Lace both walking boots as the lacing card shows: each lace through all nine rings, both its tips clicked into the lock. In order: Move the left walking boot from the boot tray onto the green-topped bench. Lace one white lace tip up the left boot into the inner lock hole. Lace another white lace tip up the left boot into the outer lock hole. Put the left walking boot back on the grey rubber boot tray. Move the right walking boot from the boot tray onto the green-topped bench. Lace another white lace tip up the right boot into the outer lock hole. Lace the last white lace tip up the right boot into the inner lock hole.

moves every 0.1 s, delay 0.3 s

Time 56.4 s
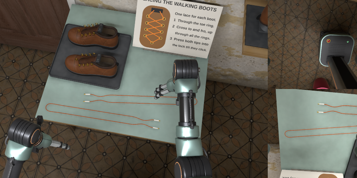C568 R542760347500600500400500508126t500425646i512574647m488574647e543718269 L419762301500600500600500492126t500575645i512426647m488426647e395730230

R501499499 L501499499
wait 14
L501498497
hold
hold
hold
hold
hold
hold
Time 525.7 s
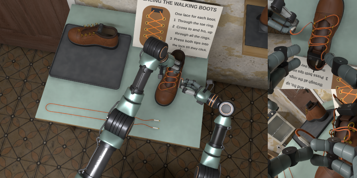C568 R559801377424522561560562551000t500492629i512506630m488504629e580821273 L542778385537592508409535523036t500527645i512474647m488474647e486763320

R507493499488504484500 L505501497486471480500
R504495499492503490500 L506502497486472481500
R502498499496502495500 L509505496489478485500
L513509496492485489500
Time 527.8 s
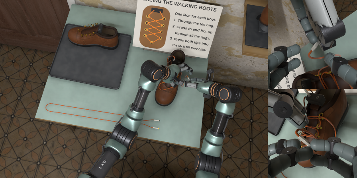C568 R567799377450568553586545524000t500492629i512506630m488504629e577803283 L562792381571568518452565441036t500527645i512474647m488474647e490799314

hold
hold
L500499499
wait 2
L500499499502502501500t500492500i500509500m500509500
L500498499504504501500t500499500i500502500m500502500
L501497499507506502500t500495499i500505499m500504499
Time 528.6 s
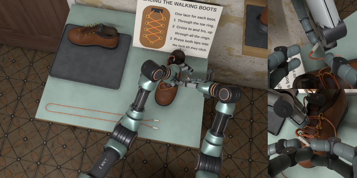C568 R567799377450568553586545524000t500492629i512506630m488504629e577803283 L562792381571568518452565441036t500527645i512474647m488474647e490799314

L501497500509508503500t500495500i500506500m500506500
L501498499508507502500t500496500m500505500
L501499499506505501500t500496500i500505500m500504500
L500499499503503501500t500496501i500506500m500505500
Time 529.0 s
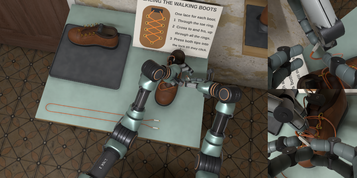C568 R567799377450568553586545524000t500492629i512506630m488504629e577803283 L563792382571568518446569451024t500521645i512480647m488480646e490798314

Li500506500m500505500
Lt500496500i500506500m500505500
Lt500494500i500506500m500505500
Lt500494500i500506500m500505500
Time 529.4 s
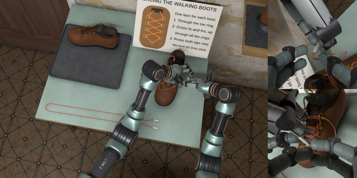C568 R567799377450568553586545524000t500492629i512506630m488504629e577803283 L563791382571568519443570458013t500516646i512487647m488486647e490798314

Lt500495500i500506500m500505500
Lt500494500i500506500m500505500
Ri500498499 Lt500494500i500506500m500505500
Rt500501500i500499500 Lt500499500i500502499m500505500
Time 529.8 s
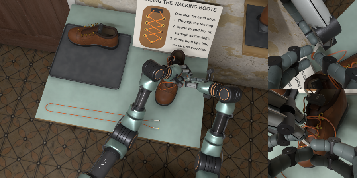C568 R567799377450568553586545524000t500492629i512506630m488504629e577803283 L563791382571568519443570457002t500511646i512493647m488491647e490798314

Rt500499500i500501500m500501500 Lt500500499m500506500
Rt500497500i500502500m500502500 Lt500494498i500507498m500502499
Rt500496500i500504500m500504500 Lt500491497i500509497m500504498
Rt500495500i500505500m500505500 Lt500489496i500510496m500504497
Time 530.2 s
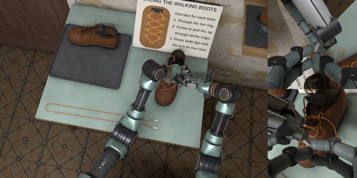C568 R567799377450568553586545524000t500492629i512506631m488504629e577803283 L563791382571568519443570457000t500509646i512495648m488496647e490798314

Lm500505497
Lt500490496i500510496
Rm500502500 Lt500491496
R502499497i500501500m500502501
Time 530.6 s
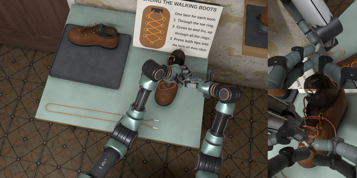C568 R567799377450568553586545524005t500487629i512511630m488509629e577803283 L563792382571568519443570457000t500506646i512496648m488498646e490798314

R505500495m500502501 L500497499499499499500
R510501491 L500495500496495497500
R515501488t500498500i500503500m500504500 L499492502493491495500
R521501485m500503500 L499489504489487493500
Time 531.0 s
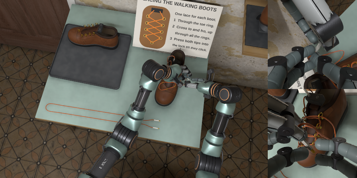C568 R568799376450568553586545524008t500486629i512512630m488511630e578804282 L563791382571568518444570457000t500505646i512496648m488499645e490798314

R524501485 L499486504486484491500
R521501487m500501501 L499486505485482490500t500494497i500508497m500501500
R515500490m500501501 L499485505485482490500t500496498i500506497m500500501
R507499495 L499485505486482490500
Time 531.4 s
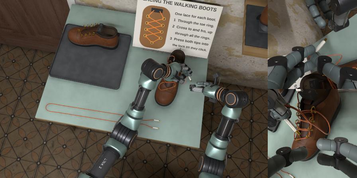C568 R576800371450568553586545524013t500485629i512514630m488514630e583807279 L563787383573565521459566438000t500505646i512497648m488499645e490797315

L499485504486482490500
R499499499 L499487504485483490500m500501499
L499486505486483490500
L500486510492486491500
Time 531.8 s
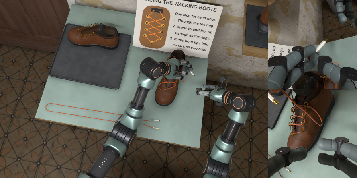C568 R580800368450568553586545524013t500484629i512515630m488515631e587808278 L563782386575561526482556419000t500505646i512497648m488498646e489796315

L503486515499490492500
L505486525510496493500
L507488533519502495500
L508491538524504497500
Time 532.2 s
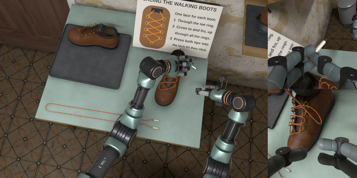C568 R580800368450568553586545524013t500484629i512515630m488515631e587808278 L564776391577555534509543410000t500505646i512497648m488498646e489794316

L508496537523504500500t500495498i500507497
R499499500501499499500 L507507532517502505500t500494497i500508497m500502499
R499499502503498499500 L505515525511500511500t500493497m500503499
R497499507508496499500 L502518516508500517500i500509496
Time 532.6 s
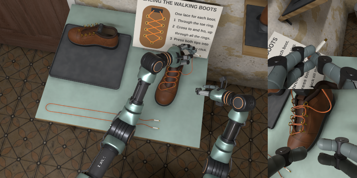C568 R580800368450568553586545524013t500484629i512515630m488515631e586808278 L569773406581539544509566425000t500505646i512497648m488498645e488788319

R495500513512493498500 L498516508508501522500t500492496m500504499
R493500520518489497500 L494511500510504526500
R492500527523487496500 L491506494513508529500
R491501530526486496500 L489502491514510531500e506466491
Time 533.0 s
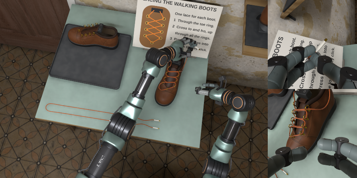C568 R579800372448564557586540533013t500484629i512515630m488515631e586808278 L570780414572549549493576435000t500505646i512497648m488499646e488773319

R491501531526485496500 L489502490515510531500t500493497i500508496m500502499e509483494
R492500528524486496500 L490500490514510529500e510490494
R493500526522488497500 L490503491512510528500e508490494
R493499523520490497500 L491500491511509526500e509500495
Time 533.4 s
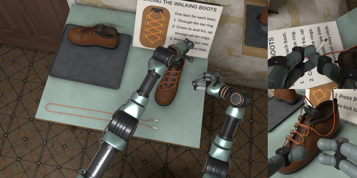C568 R576800385439547564578517561013t500484629i512515630m488515631e586806279 L566782413555564554453577457000t500505646i512497648m488499646e491761316

R495501516515492497500 L491504490510507523500t500494498i500507497m500502499
R497500510510495498500 L491509491509505519500t500496498i500506497m500501499
R498499505505497499500 L491513491507503514500t500495498i500507497
L492516491505501508500t500494497m500502499
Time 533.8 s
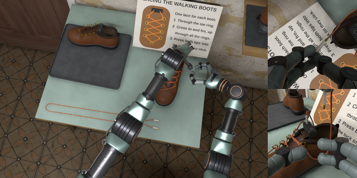C568 R574801394432533565567495574013t500484629i512515630m488515631e586795283 L563783411537571560423560477000t500505646i512497648m488498646e495764314

L493516491504499504500t500493497i500508497m500503499
L493516493503498502500t500495498i500507497m500502500
L495512494t500496498i500506497m500501499
L496507496501499500500m500501499
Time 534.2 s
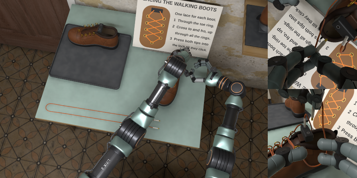C568 R574801396430531564565491575013t500484629i512515630m488515631e587789284 L559790408529570565415550484000t500505646i512497648m488498646e498782312

L498502498
L499500499500499500500m500501500
hold
hold
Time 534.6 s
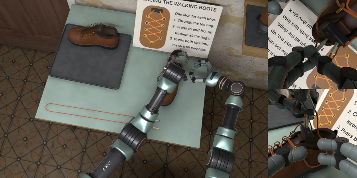C568 R574801396430531564565491575013t500484629i512515630m488515631e587789284 L558793407528569567415550484000t500505646i512497648m488498646e499789310

hold
hold
R498498496
hold
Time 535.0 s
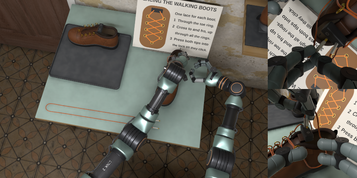C568 R574801396430531564565491575013t500484629i512515630m488515631e587789284 L558793407527569567415550483000t500505646i512497648m488497646e499788310

R498499496
hold
hold
R498498497499501503500t500501500i500499500m500499500 L499497498
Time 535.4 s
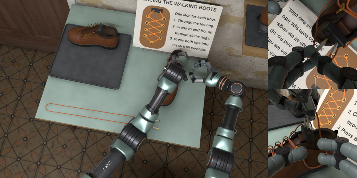C568 R574800396430531564565491575013t500484629i512515630m488515631e586790284 L558793407527569567415550483000t500505646i512497648m488497646e499788310

R497497497497502507500t500502499m500499499 L499495498
R496496496494504512500t500500501i500500501m500499500 L499491498501501499500
R495495495492505516500t500500501i500499500 L499488497501501498500
R493495495490506520500 L499487495502502495500
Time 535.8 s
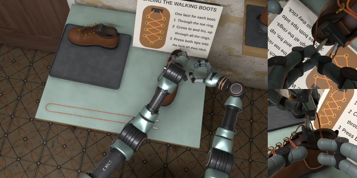C568 R573800396430529565567496574012t500485629i512514630m488514631e586792283 L558793407527569567415550483000t500505646i512497648m488497646e499788310

R493494495489507522500 L499487492503503493500
R493494495489506522500 L499490492504503492500
R492494495489506522500 L499490492504503492500
R493493496489506521500 L499492494502502494500
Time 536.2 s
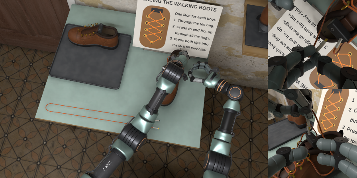C568 R571799395429520567570519569012t500485630i512514631m488514631e586799282 L558789406532566568417554486000t500505646i512497648m488497646e499789310

R492494496489506521500 L499494495501502496500
R492494498492505517500 L499497497501501499500
R490496501493504514500
R490497506496503508500
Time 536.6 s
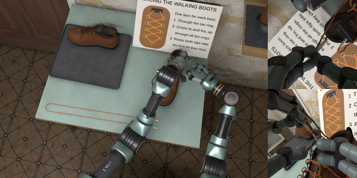C568 R569796394431506572563554556012t500485630i512514631m488514631e583810278 L558785403541560569423563491000t500505646i512497648m488497646e498796309

R488498508
R488499510500500501500
R489499509 L499499499
R491499507
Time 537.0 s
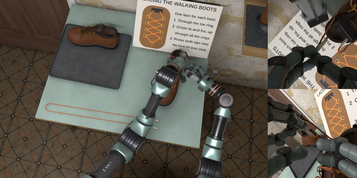C568 R565795396434502575558565550012t500485630i512514631m488514631e579812278 L558785403542560569423563492000t500505646i512497648m488497646e498796309

R494498504
R497499501
hold
R499499498
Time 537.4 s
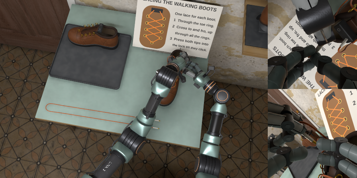C568 R561795400433501575557566550012t500485630i512514631m488514631e578808280 L558785403542560569423563492000t500505646i512497648m488497646e498796309

hold
hold
hold
hold
hold
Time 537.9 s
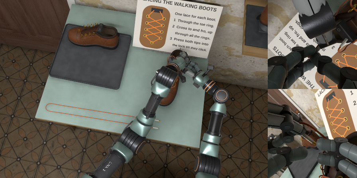C568 R561795400433501575557565550012t500485630i512514631m488514631e578808281 L558785403542560569423563492000t500505646i512497648m488497646e498796309

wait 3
R498499500501501500500
R496499502502501500500
R494500504502500500500
R493499505502500501500
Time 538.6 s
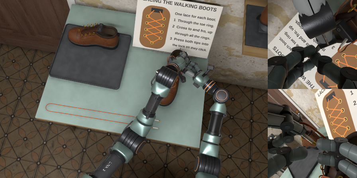C568 R561795400434501575557565550012t500485630i512514631m488514631e578808281 L558785403542560569423563492000t500505646i512497648m488497646e498796309

R494499504502500501500
R494499503501500500500
R496498501
hold
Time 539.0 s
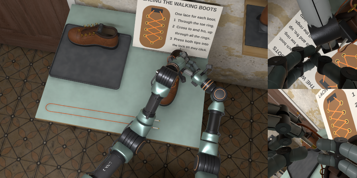C568 R559795403434498575557564551012t500485630i512514631m488514631e577806282 L558785403541560569423563492000t500505646i512497648m488497646e498796309

hold
R499499498t500505500i500495500m500495500
hold
Rt500505499i500495500m500495500
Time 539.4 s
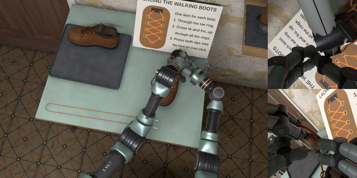C568 R558795404434498575557564552012t500485630i512514631m488514631e576804283 L558785403542559569423563492000t500505646i512497648m488497646e498796309

Rt500504500i500495500m500495500
Rt500504500i500495500m500495500
Rt500504500
Rt500500499i500499499m500500499
